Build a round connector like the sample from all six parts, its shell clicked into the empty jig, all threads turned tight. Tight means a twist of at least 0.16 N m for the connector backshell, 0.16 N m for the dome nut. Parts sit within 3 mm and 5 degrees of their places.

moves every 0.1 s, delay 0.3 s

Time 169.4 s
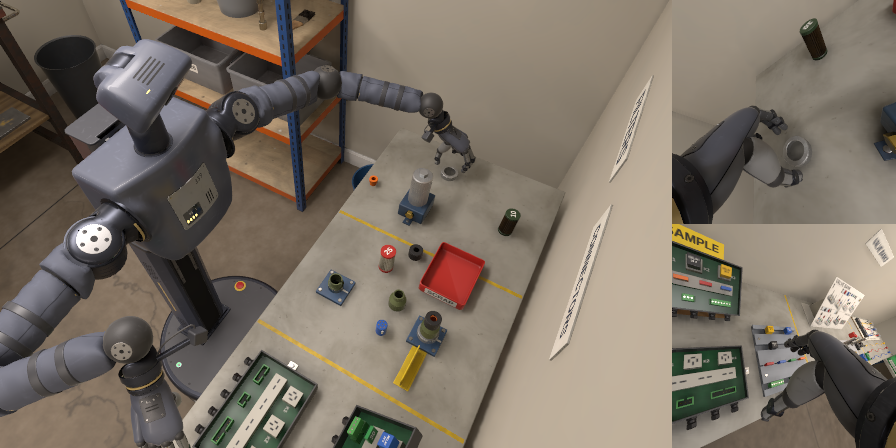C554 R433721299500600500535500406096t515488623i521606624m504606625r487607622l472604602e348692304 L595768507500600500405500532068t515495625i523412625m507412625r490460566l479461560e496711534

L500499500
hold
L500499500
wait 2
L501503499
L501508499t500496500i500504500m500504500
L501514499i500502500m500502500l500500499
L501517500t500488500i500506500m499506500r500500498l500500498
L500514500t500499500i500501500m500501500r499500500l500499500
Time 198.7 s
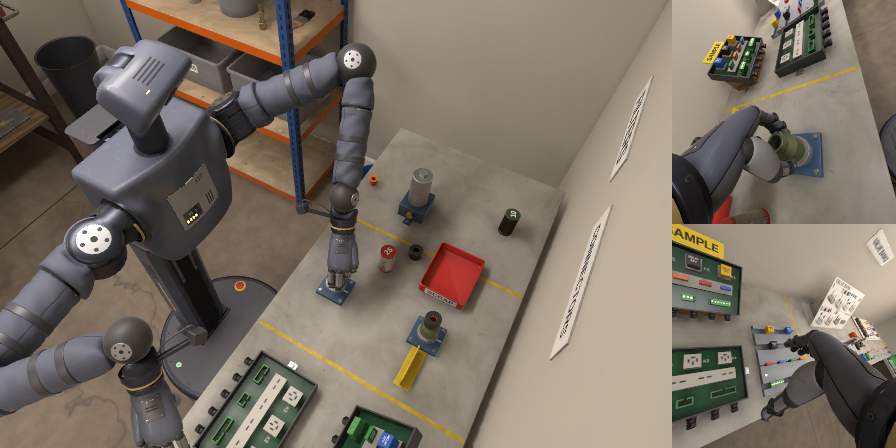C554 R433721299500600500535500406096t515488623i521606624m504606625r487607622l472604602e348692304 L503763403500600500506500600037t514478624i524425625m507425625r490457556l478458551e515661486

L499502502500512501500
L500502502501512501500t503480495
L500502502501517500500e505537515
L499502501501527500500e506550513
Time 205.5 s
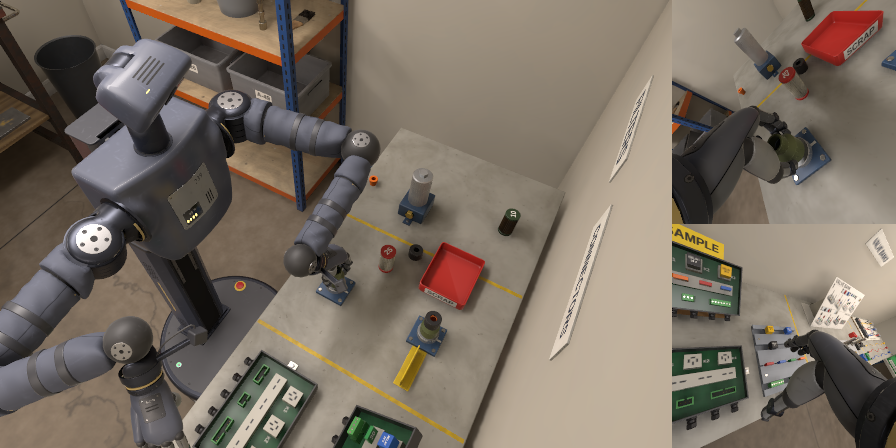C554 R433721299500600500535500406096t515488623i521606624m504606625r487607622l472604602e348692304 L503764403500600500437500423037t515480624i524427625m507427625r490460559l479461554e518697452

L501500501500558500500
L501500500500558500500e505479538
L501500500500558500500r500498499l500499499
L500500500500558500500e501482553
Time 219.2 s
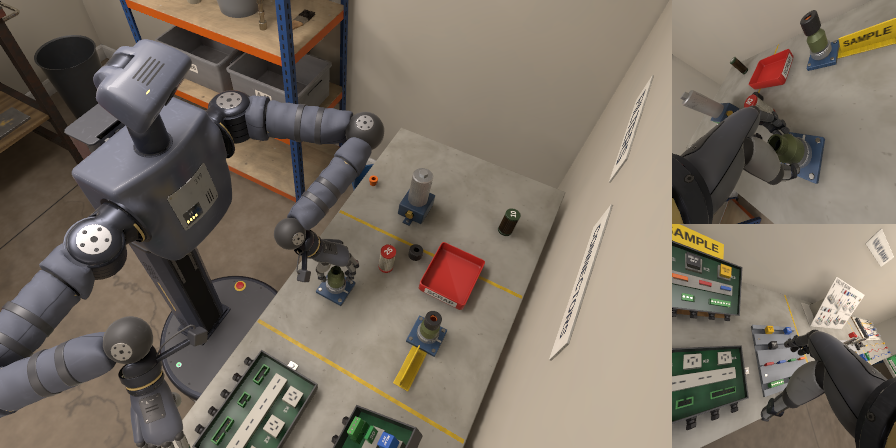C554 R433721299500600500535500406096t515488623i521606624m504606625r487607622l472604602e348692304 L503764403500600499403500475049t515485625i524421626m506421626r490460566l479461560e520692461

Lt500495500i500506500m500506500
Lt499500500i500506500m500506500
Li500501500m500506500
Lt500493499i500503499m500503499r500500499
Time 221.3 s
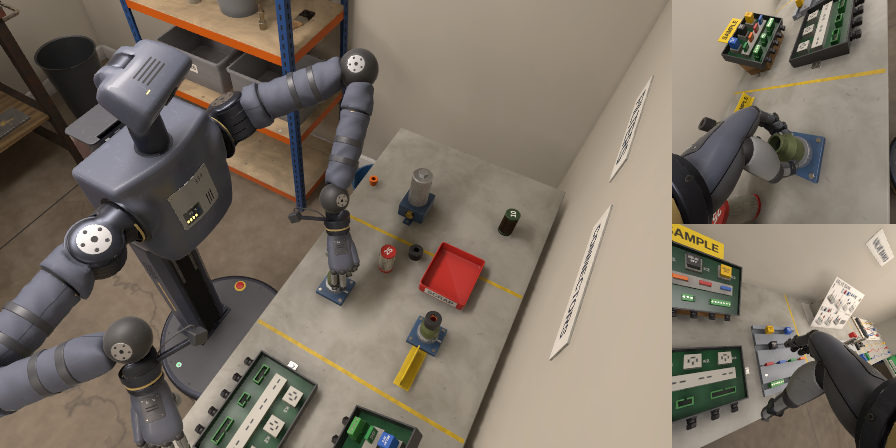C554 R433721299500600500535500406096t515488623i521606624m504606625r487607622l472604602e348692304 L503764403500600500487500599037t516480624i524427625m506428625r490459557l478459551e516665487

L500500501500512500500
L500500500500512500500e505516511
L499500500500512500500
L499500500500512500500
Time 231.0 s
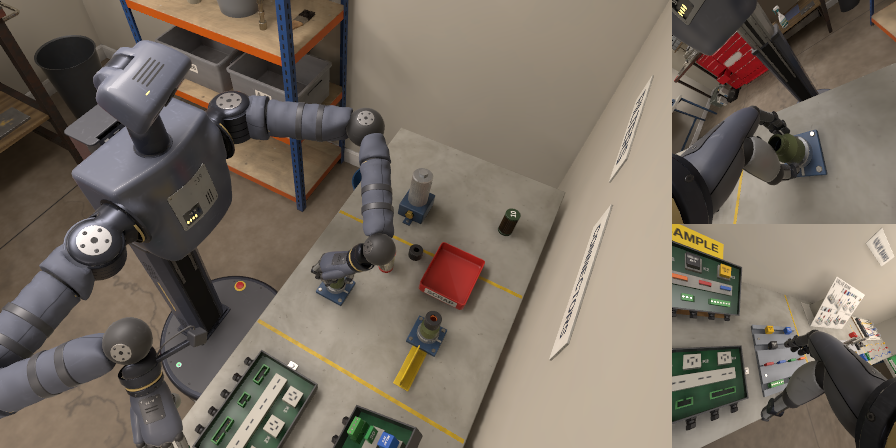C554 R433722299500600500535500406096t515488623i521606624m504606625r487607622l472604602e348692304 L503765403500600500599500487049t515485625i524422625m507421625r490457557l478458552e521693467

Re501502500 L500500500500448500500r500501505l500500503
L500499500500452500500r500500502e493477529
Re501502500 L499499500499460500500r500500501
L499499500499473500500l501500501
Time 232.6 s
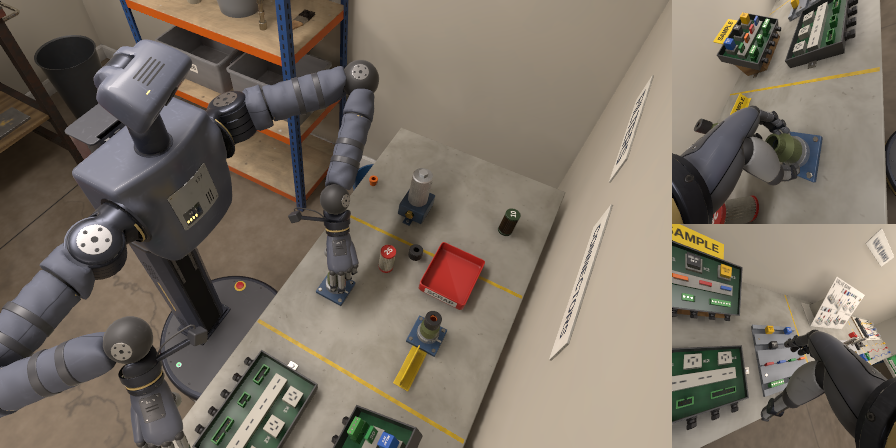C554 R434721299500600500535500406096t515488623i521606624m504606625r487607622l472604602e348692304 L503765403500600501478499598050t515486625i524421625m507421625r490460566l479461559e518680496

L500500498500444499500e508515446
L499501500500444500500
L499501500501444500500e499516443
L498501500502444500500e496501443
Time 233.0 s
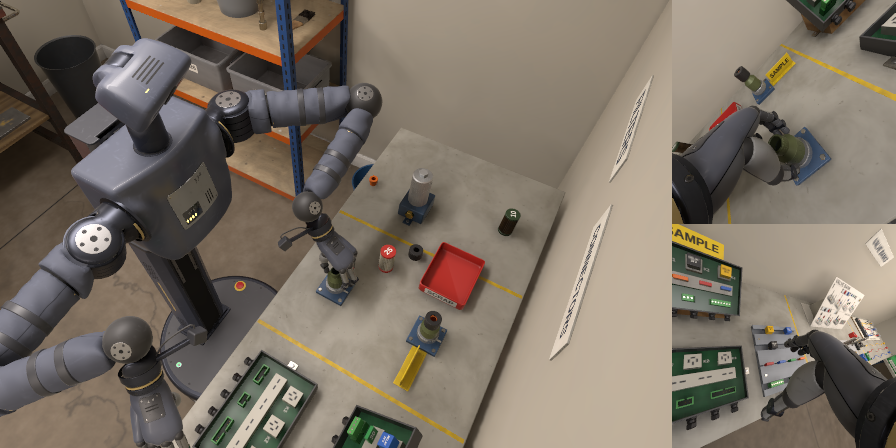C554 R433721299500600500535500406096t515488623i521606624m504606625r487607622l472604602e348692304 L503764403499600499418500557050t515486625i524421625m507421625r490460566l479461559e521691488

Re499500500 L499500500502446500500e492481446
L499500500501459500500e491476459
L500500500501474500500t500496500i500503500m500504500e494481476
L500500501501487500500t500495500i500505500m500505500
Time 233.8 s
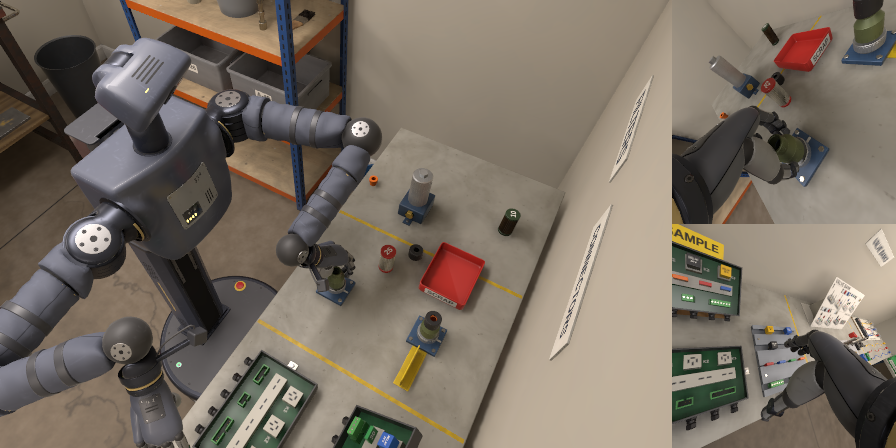C554 R433721299500600500535500406096t515488623i521606624m504606625r487607622l472604602e348691304 L503765403501600500415500447043t515482625i524425625m507424625r490460566l479461559e518689454

Lt501488498i499504499m500505498r500500498l500500499
L499500500500503500500t502480496i499508498m500508497r500500497l500500497
L500500500500522500500t502477495i499510498m499510497
L501500500500543500500i499512498m499511497r500500497e504483522
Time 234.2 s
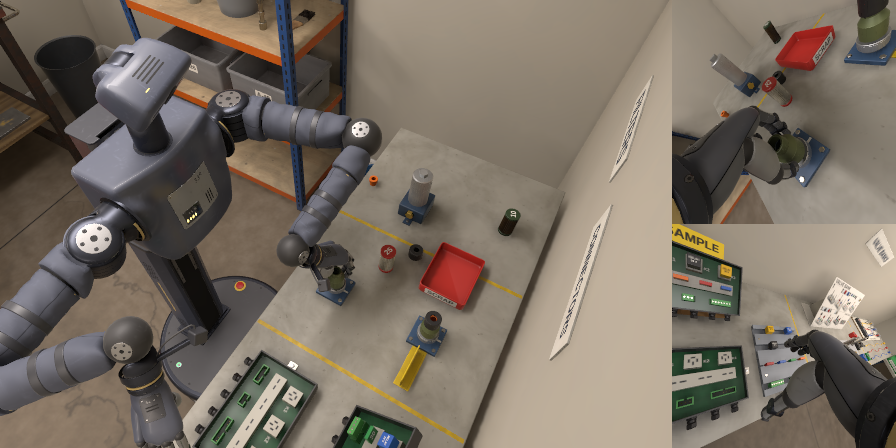C554 R433721299500600500535500406096t515488623i521606624m504606625r487607622l472604602e348691304 L503765403500600500416500446040t515482624i524427626m506427626r490460566l479461559e518689453

L501500500500555500500r500500497l501499498
L500500500500558500500i499511498l501499498e504478541
L500500500500558500500t501478495r500500497l501499498
L500500500500557500500l500500498e500484554
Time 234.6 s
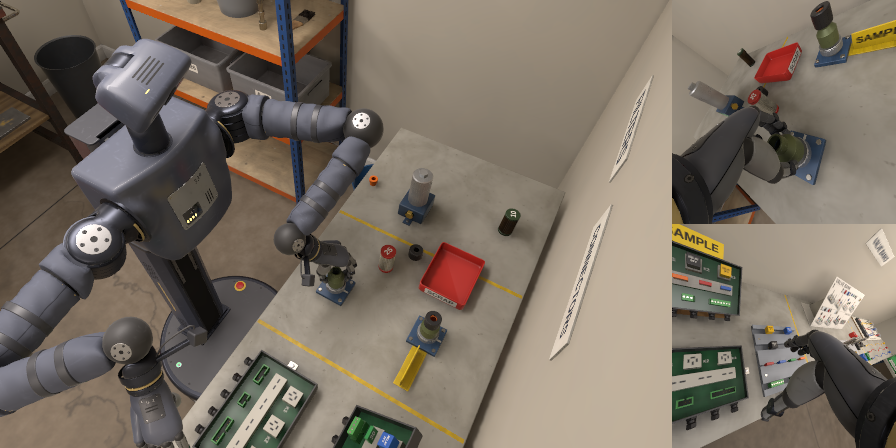C554 R433722299500600500535500406096t515488623i521606624m504606625r487607622l472604602e348692304 L503765403500600500401500485037t515480624i524428625m506427625r490460562l479461556e519686458

L500500500500558500500r500499497l500500498
L500500501500557500500e492481543
L500500501500552500500l500499498
L500501500500545501500r499499498
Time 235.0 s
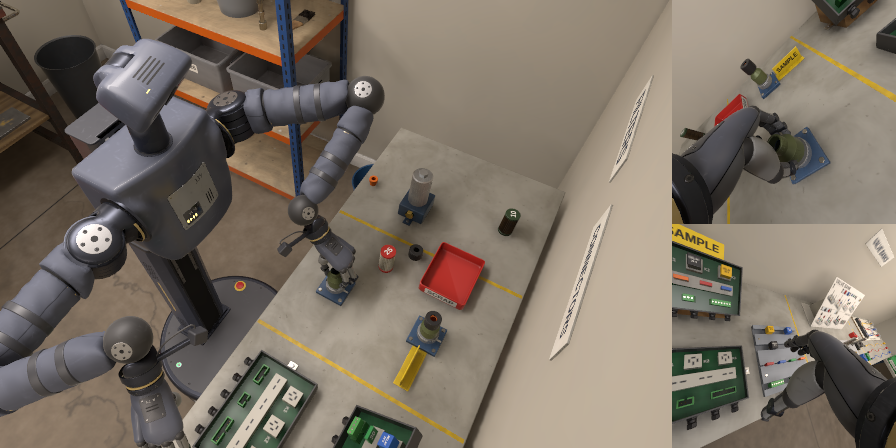C554 R434721299500600500535500406096t515488623i521606624m504606625r487607622l472604602e348692304 L503765403500600500424500565037t515480624i524428625m505428625r490460559l479460554e520678477

L500501500500539501500e491466486
L500500501500527501500e494477486
L500500500500516500500r500498499l500499499e498492494
L500500500500512500500e500500499
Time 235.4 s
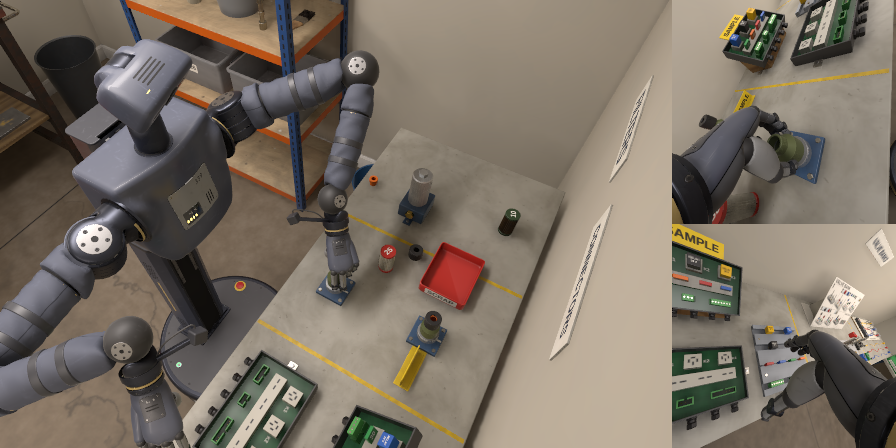C554 R433721299500600500535500406096t515488623i521606624m504606625r487607622l472604602e348692304 L503765403500600500487500599037t515480624i524427625m505427625r490459557l479459552e517668488

L501500501500511500500e501504502
L500500500500511500500
L500500500500511500500
L500500500500511500500
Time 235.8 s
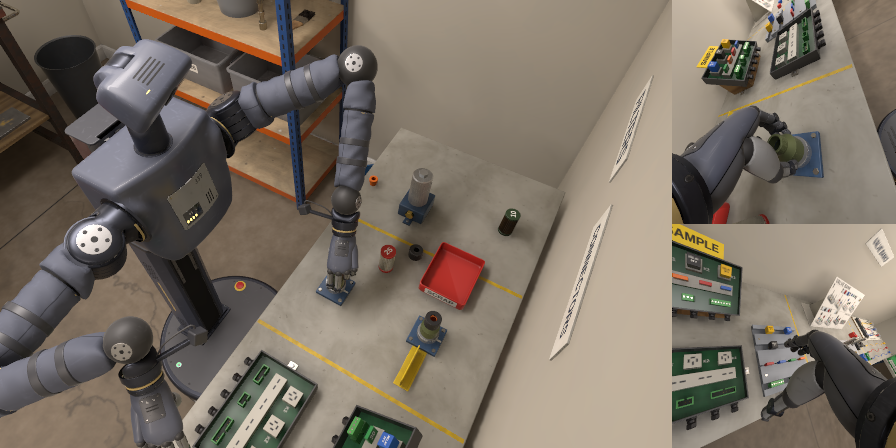C554 R433721299500600500535500406096t515488623i521606624m504606625r487607622l472604602e348692304 L503765403500600500512500599037t515480624i524427625m505427625r490457556l478458551e515662485

L500500500500511500500
L500500500500511500500e504527513
L500500500500511500500
L500500500500517500500e503531510
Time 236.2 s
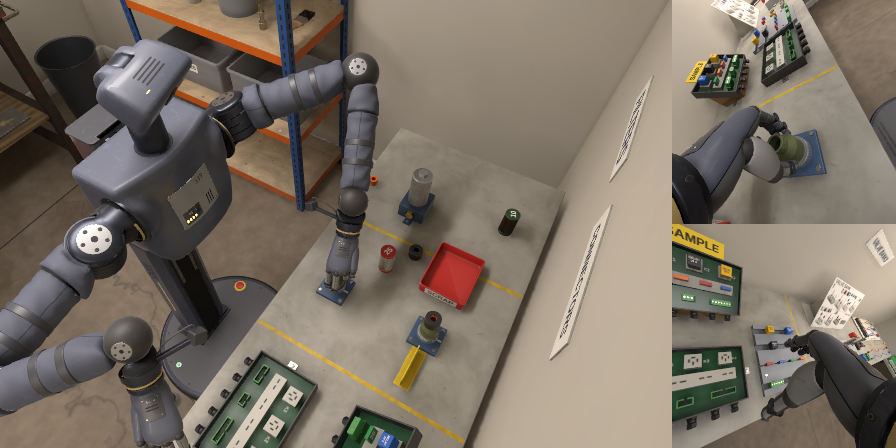C554 R434721299500600500535500406096t515488623i521606624m504606625r487607622l472604602e348692304 L503765403500600500527500596037t515480624i524427625m505427625r490457556l478458551e517671490

L500500500500529500500e504541504
Re500499500 L500500501500539500500
L500501501500547500500
L500501500500554500500
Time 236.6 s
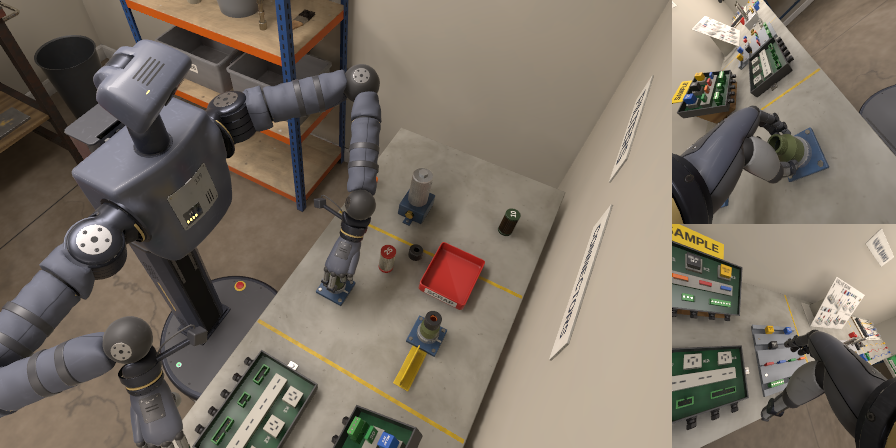C554 R433721299500600500535500406096t515488623i521606624m504606625r487607622l472604602e348692304 L503765403500600500548500588037t515480624i524428625m505427625r490457556l478458550e519682495

L500500500500557500500e505510452
Re500500500 L500500500500558500500
L499500500500553500500
L499500501501545499500t497478494m501510496
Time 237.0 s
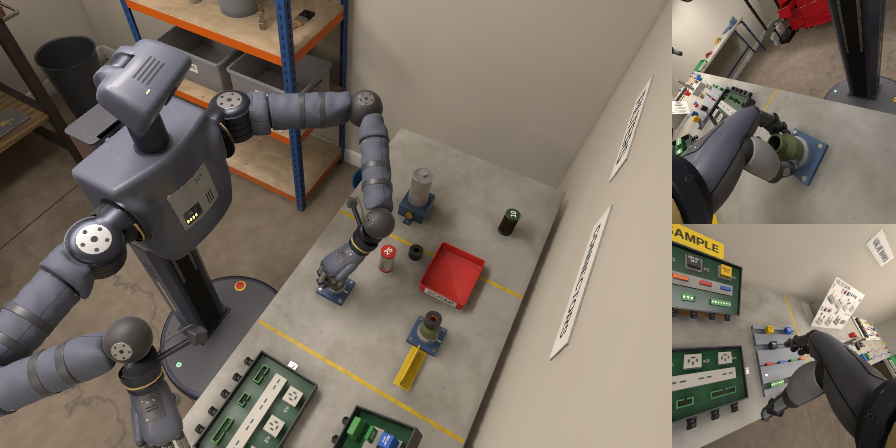C554 R433721299500600500535500406096t515488623i521606624m504606625r487607622l472604602e348692304 L503765403500600500594500535037t515480624i524427625m505427626r490457556l478458550e521694485

L500500502501536499500
L500500501500530500500t492478494i499512497m501509497e497492475
L500500500500520500500
Lt490479494
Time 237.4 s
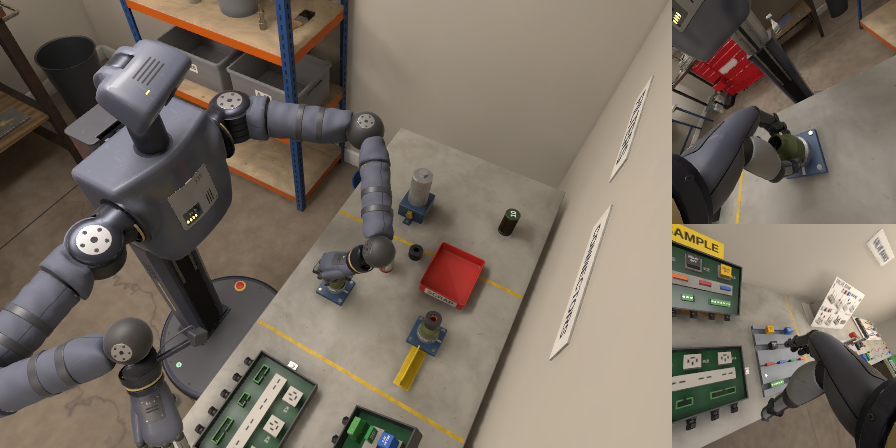C554 R433722299500600500535500406096t515488623i521606624m504606625r487607622l472604602e348692304 L503765403500600500593500464037t521480625i524427626m505429625r490457556l478458550e521695466

L500500500500498500500
Lt488479494m502508498
hold
Lt488479494
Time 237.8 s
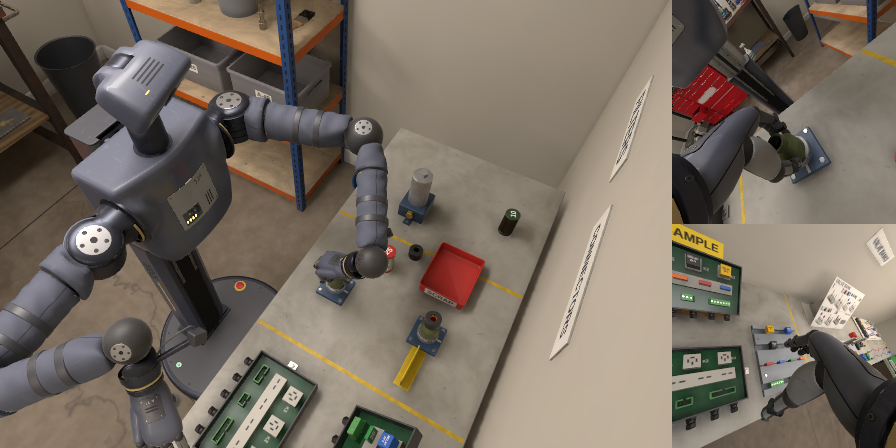C554 R433722299500600500535500406096t515488623i521606624m504606625r487607622l472604602e348692304 L503765402500600500584500445036t521479624i523427625m505429625r490457556l478458550e520693459

hold
Lt493486497i500508499m501506499
L500499501t497496500i500503500m500502500
L500498501t500501500i500499500m500499500
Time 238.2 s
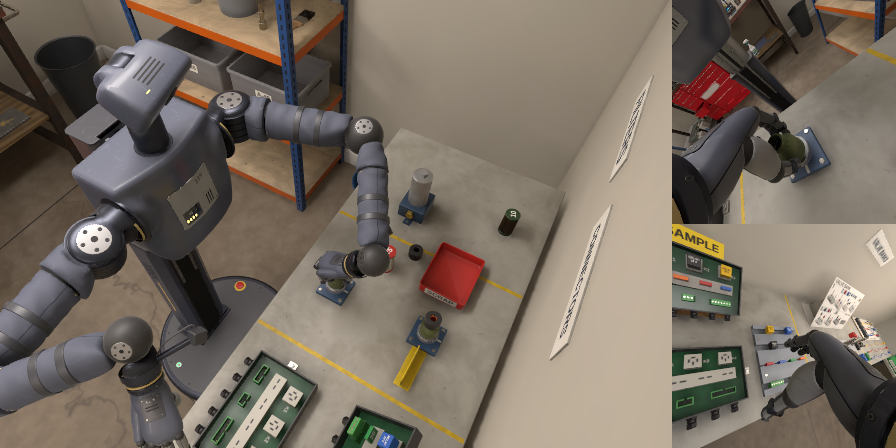C554 R433721299500600500535500406096t515488623i521606624m504606625r487607622l472604602e348692304 L503765402500600500586500448037t520479624i523427625m506428625r490457556l478458550e520693460

Lt500502500i499498500m500498500
L500498500t500503500i500496500m500496500
Lt500504500i500496500m500495500
Lt498504500i500496500m500494500r500501502l500501501
Lt497503500m501496500r500502506l501502505
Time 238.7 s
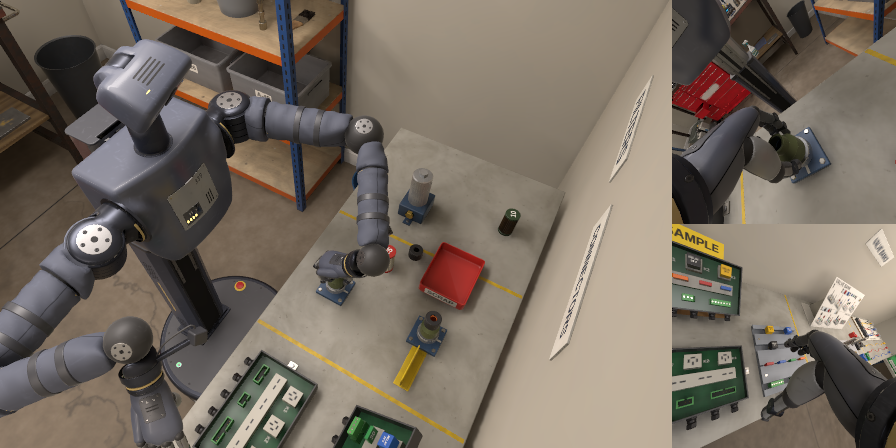C554 R433721299500600500535500406096t515488623i521606624m504606625r487607622l472604602e348692304 L503764403499600500585500448041t520482625i524425626m505427626r490457556l478458550e520693460

Lt496501500i500499500r500502504l501503505
L500499500r500502507l501502506
L500493500l500500503
L500484500r500501505l500500503
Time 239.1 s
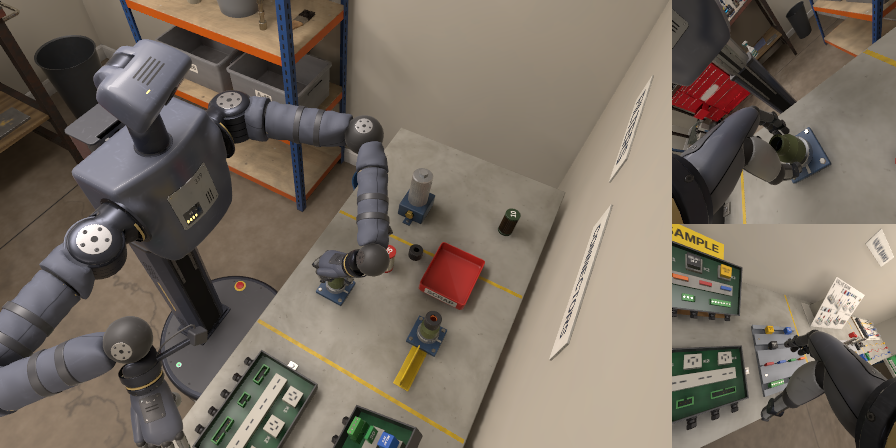C554 R433721299500600500535500406096t515488623i521606624m504606625r487607622l472604602e348692304 L503764403500600500585500447050t518486625i523421626m505421626r490458558l478459552e520693460

L500472500r500500502
L500466503500499499500e500479507
L503472511500494500500l500500501
L507483521500487500500t499496500i500504500m500504500
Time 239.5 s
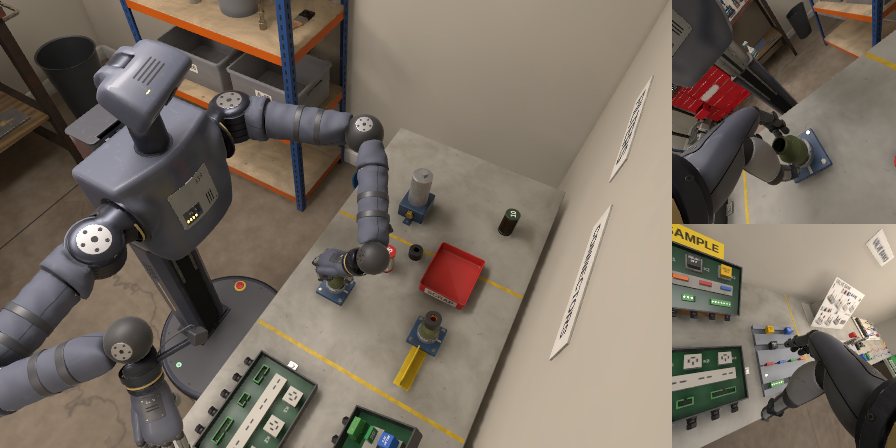C554 R434721299500600500535500406096t515488623i521606624m504606625r487607622l472604602e348692304 L503761402500600500585500447051t516486625i523421626m506420626r490460565l479460558e520692460

L511494533500478500500t500494499i500503499m500503499
L513501541500471500500t500496500i500503500m500504500e501501559
L514505543500466501500t500493499i500504499m500504499e495500566
L513507542500463500500t501486497i500507499m500507498r500500497l501500498
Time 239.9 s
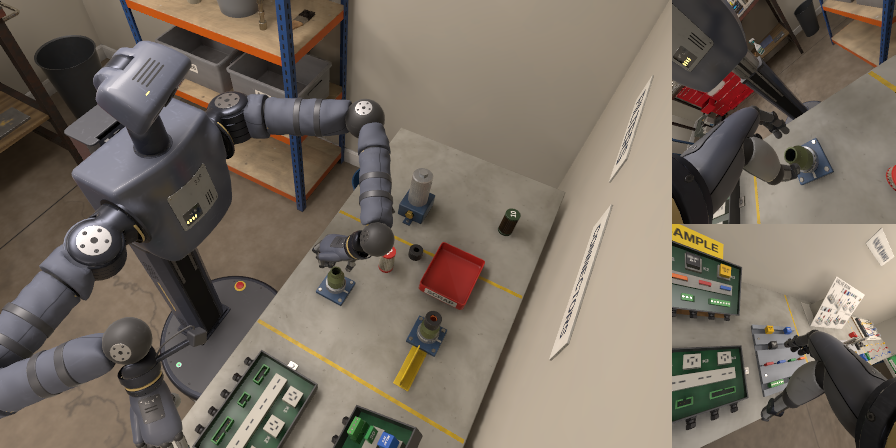C554 R433722299500600500535500406096t515488623i521606624m504606625r487607622l472604602e348693304 L504750407500600500589500455050t515486625i523421626m506421626r490460566l478461559e521685468

L512507540500462500500t500501500i501500500m500500501r500500501l501500500
L512506538500461500500i500497501m500498501r500500501l500500501
L512507538500460500500i500496501e473503560
L511506537500460500500
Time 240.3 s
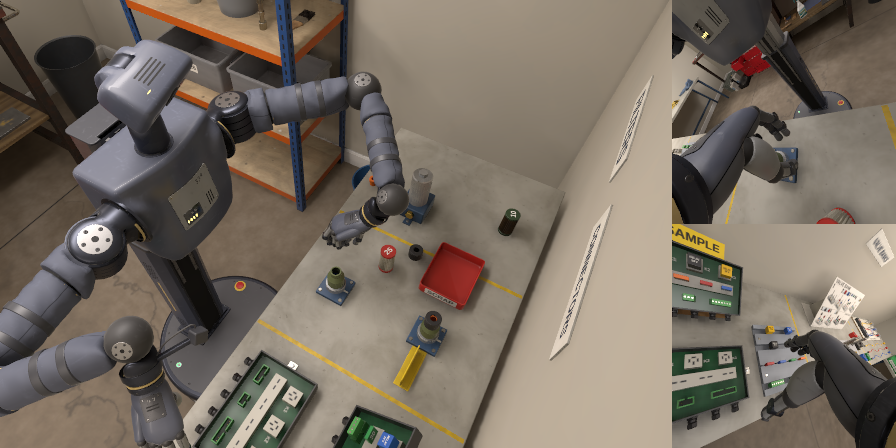C554 R434722299500600500535500406096t515488623i521606624m504606625r487607622l472604602e348693304 L510751424500600500600500502035t515477624i523427625m506427624r490460565l479461559e519686495

L511506536500459500500
L511506536500459500500
L511506536500459500500
L511506536500459500500
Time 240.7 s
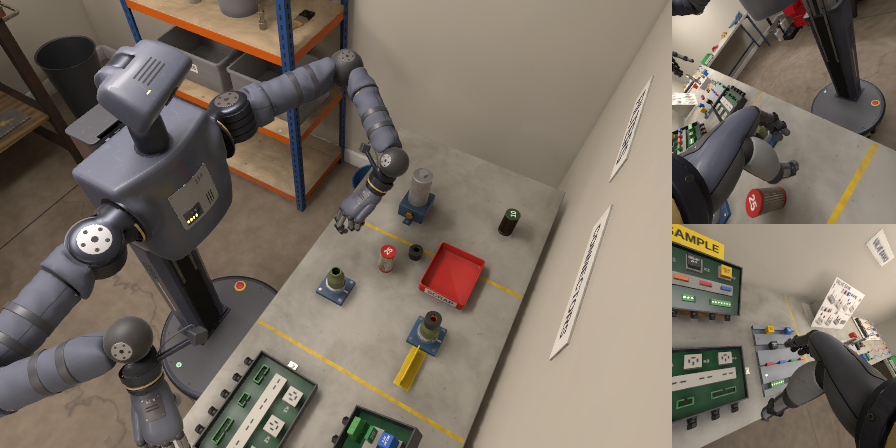C554 R434721299500600500535500406096t515488623i521606624m504606625r487607622l472604602e348692304 L515754440501600500582500558041t515481624i524425625m506425625r490460566l478461560e508688522

L511506536500459500500
L511506536500460500500
L512506537500460500500
L512507538501460500500e455508520
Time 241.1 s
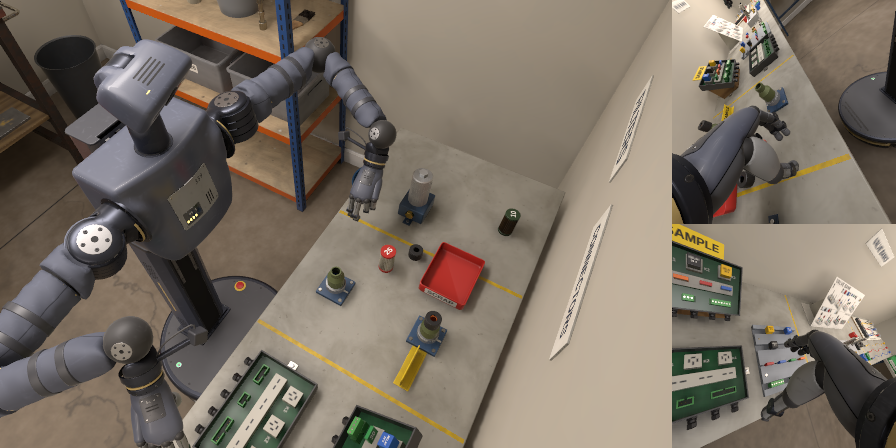C554 R433721299500600500535500406096t515488623i521606624m504606625r487607622l472604602e348692304 L520757456500600500533500594042t515482624i524425625m506425625r490460566l478461560e489693542

L512507538501461500500e459510515
L512507539500463500500
L513507540500465500500
L512508538500469500500
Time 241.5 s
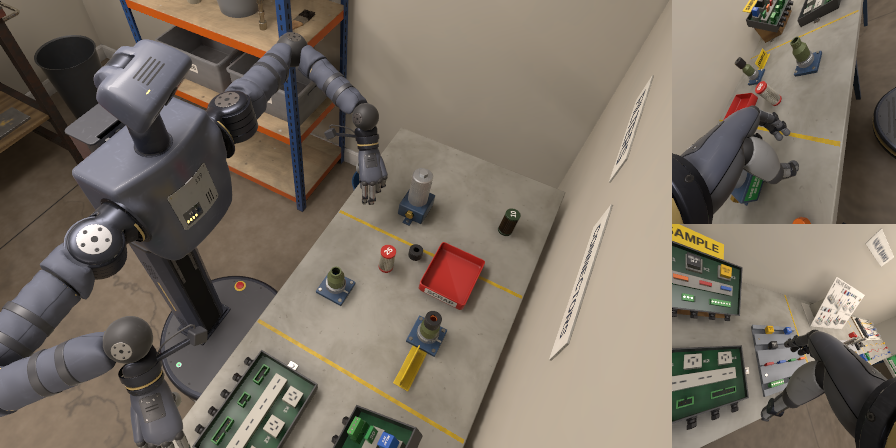C554 R433721299500600500535500406096t515488623i521606624m504606625r487607622l472604602e348692304 L525759472500600500474500597042t515482624i524425625m506425625r490460566l478461560e469697553

L510508533500476500500
L508508527501483500500
L506507518501489500500e493503501
L504505509500494500500
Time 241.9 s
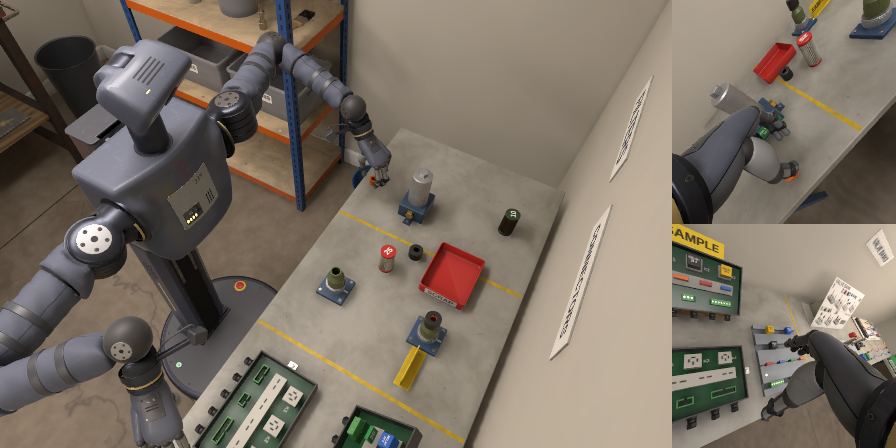C554 R433721299500600500535500406096t515488623i521606624m504606625r487607622l472604602e348692304 L530763488500600500430500572042t515482624i524425625m506425625r490460566l478461560e455699557

L502503504500497500500
hold
hold
hold
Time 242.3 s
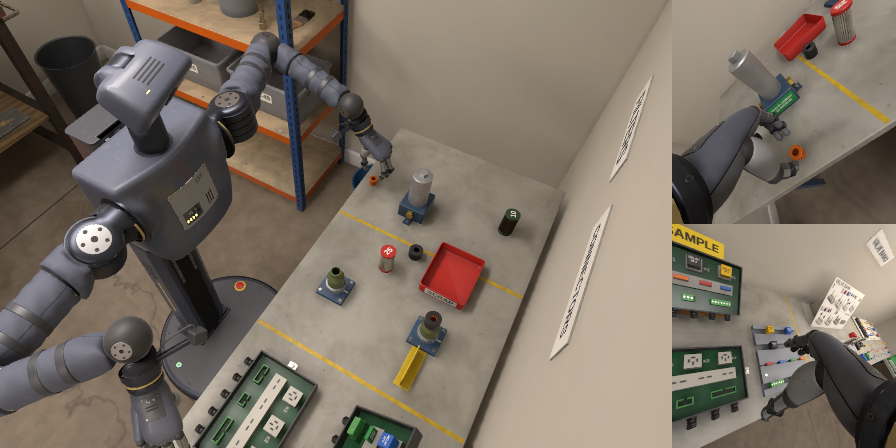C554 R433721299500600500535500406096t515488623i521606624m504606625r487607622l472604602e348692304 L533765497500600500418500557042t515482624i524425625m506425625r490460566l478461560e451699558

L500504500
L500509500t500496500i500504500m500504500
L500514501t500494499i500503499m500503499l501500499
L500517501t500497500i500503500m500503500l501500500
L500514500t500492499i500504500m500504499r500500499l500500499
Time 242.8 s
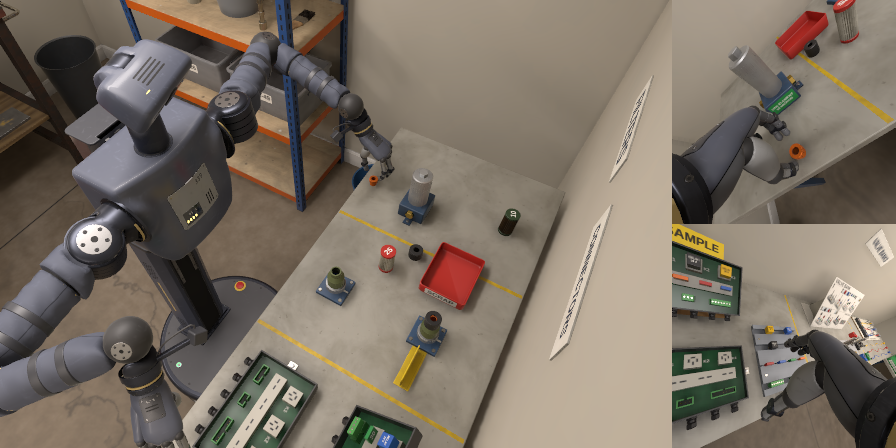C554 R433721299500600500535500406096t515488623i521606624m504606625r487607622l472604602e348692304 L533766497500600500418500557042t515482624i524425625m506425625r490460566l478461560e452699558

L500509499t500499500i500502500m500503500r499500500l500501500
L500504500t500497500i500505500m500504500l500501500
Lt500498501i500505500m500504501r500500501l500500501
Lm500504500
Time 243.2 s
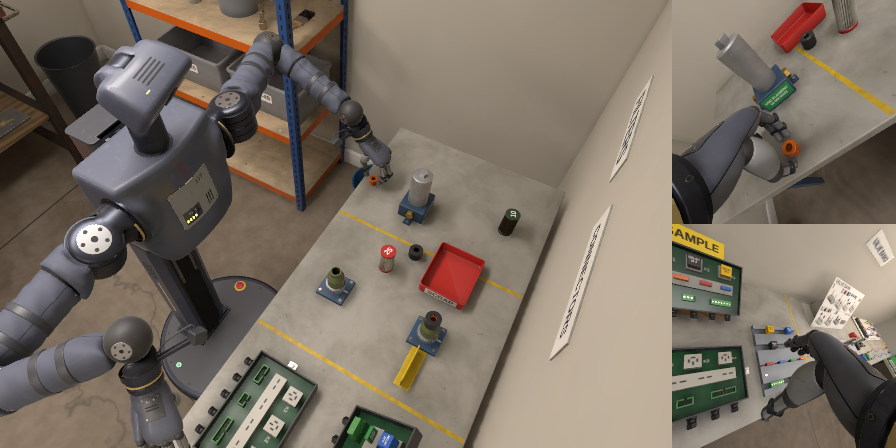C554 R433721299500600500535500406096t515488623i521606624m504606625r487607622l472604602e348692304 L533773497500600500418500557033t515477624i524429625m506429625r490460566l479461559e454699557

Lt500497500i500505500m500505500
Li500501500m500505500
Lt499500500m500505500
Lt500494499i500503499m500501499r500500499l500500499
